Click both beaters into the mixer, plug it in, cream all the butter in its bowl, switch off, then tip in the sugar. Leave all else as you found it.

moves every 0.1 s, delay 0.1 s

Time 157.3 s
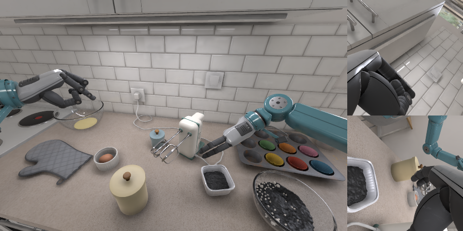C532 R540591333461588527419481445096t515472613i521623613m504624614e616556278 L442543337558563551446577467000t521456580i517452624m506457575e379577256 E500531

R498505489477510487500i500494504m500495504
R497505489478510487500t500505503i500493505m500495504
R498505490478510487500t500501500i500494504m500495504
R498505490477510487500i500495503m500495504
R498506490477511487500t500501500i500497501m500496502
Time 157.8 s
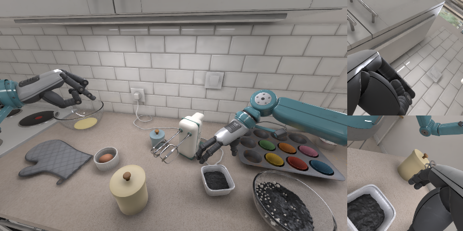C532 R540594326486599492406484469096t515477617i521615619m504617619e610551284 L442543337558563551446577467000t521456580i517452625m506457575e379577256 E500531

R498507490478511487500t500503502i500498501m500496502
R498507490478510487500t500504503e486496510
R499506491482508489500t500504502
R499502495490504494500t500504501i500496501m500498500
R500500499t500502501i500499500m500500499
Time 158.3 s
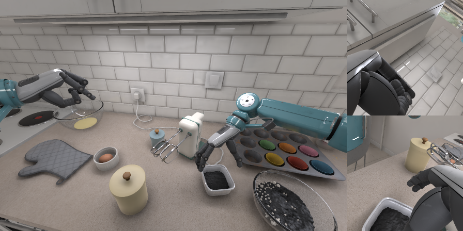C532 R540596319504589455400499490096t515480619i521612621m504612622e603549289 L442543337558563551446577467000t521456580i517452624m506457575e379576256 E500531

Rm500501500
hold
R500505500i500501500
R500516500
R500524500
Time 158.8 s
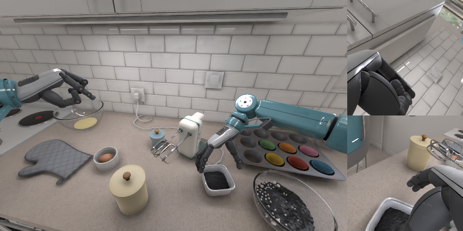C532 R540598319504588453400500491096t515482620i521611621m504613622e603549289 L442543337558563551446577467000t521456580i517452625m506457575e379576256 E500531

R500526500
R500524500
R500521500
R500515500
R500507500
